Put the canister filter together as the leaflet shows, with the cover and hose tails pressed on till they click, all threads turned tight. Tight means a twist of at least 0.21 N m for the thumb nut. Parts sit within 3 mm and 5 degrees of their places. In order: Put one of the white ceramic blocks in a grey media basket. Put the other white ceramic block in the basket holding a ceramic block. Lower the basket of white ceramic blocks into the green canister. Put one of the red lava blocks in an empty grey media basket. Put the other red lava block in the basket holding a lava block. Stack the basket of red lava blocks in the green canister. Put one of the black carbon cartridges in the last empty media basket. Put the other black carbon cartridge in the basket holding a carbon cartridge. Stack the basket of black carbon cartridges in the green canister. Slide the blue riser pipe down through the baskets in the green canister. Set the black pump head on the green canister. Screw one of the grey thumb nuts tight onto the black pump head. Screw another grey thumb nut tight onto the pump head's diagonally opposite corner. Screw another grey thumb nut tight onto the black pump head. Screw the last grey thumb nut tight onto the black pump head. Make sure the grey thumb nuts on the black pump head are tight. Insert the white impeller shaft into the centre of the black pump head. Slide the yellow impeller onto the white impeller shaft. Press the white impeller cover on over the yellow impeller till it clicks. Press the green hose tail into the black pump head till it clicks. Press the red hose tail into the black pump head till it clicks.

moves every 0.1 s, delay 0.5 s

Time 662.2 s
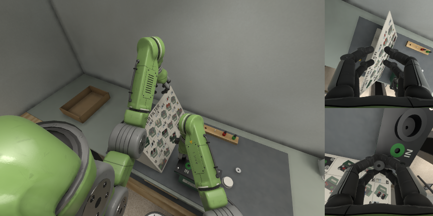C546 R526669329500600499470499405000t519493647i518506647m482507647r482496647e541623255 L495613390510594532599494487022t519519647i518481646m482481647r482519646e473598308

R501499498501554500500
R501499498500554500500 L501499498
R500499499500554500500
R500499499500554500500e500502503
R500499498500554500500
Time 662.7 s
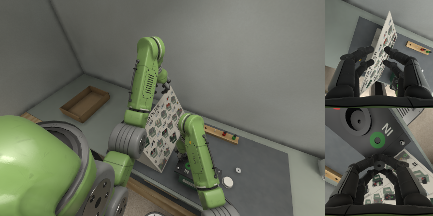C547 R526669329501600499403500476000t519493647i518506647m482507647r482496647e541627256 L495613389510594532599494487022t519519647i518481646m482481647r482519646e473598308

R501499498500555500500
R501499499501555499500
R501499499501554499500
R501499499500554500500
R501499499500553500500
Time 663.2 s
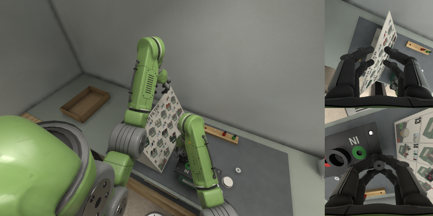C546 R526669329500600499429501570000t519494647i518506647m482507647r482496647e540630257 L495613389510594532599494487022t519519647i518481646m482481647r482519646e472598308

R501499499500543500500
R501499499500531500500i500495498
R501499499500518500500t500501498i500498498m500500499r500499499
Rt500496499i500504499m500505500r500494500e500493497
R501498498501501500500t500493499i500508499m500508500r500490500
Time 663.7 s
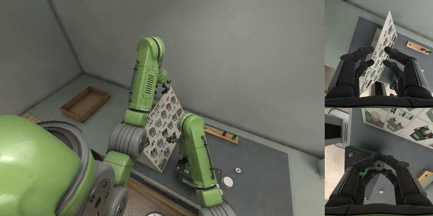C546 R526669329500600499523501597000t519494647i518506647m482507647r482496647e540633258 L495613390510594532599494487022t519519647i518481646m482481647r482519646e473598308

R501498498t500493500i500509500m500508500r500490500
R500499498500500500500i500508500m500505500r500491500
Ri500506500r500497500
Ri500501500
R500500499500498500500
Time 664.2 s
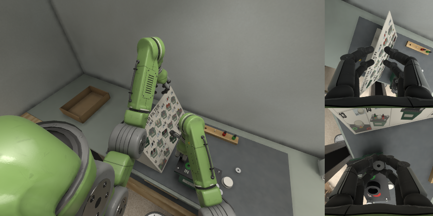C546 R526669329500600499559501581000t519491647i518507646m482509646r482493646e540634259 L495613389510594532599494487022t519519647i518481646m482481647r482519646e473598308

R500500498500489500500
R500499498500477500500
R501499498500462500500
R501499499500451500500
R500500498500447500500
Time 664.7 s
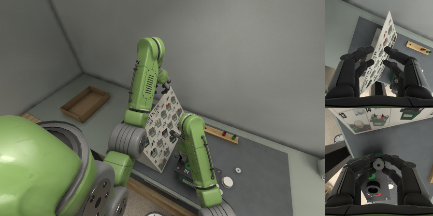C546 R526669329500600499559500581015t519485647i518516646m482515646r482485646e540634259 L495613390510594532599494487022t519519647i518481646m482481647r482519646e472598308

R500499499500446500500
R501499499500445500500
R501499499500446501500
R501499498500446501500
R500499498500446500500
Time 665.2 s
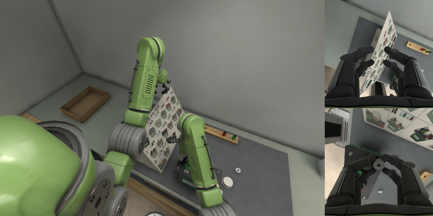C546 R526669329501600499500501600014t519485647i518515646m482515646r482485646e540632258 L495613390510594532599494487022t519519647i518481646m482481647r482519646e472598308

R500499499500446500500
R500500499500445500500
R501499499500446500500
R500499498500446500500
R500499499500446500500
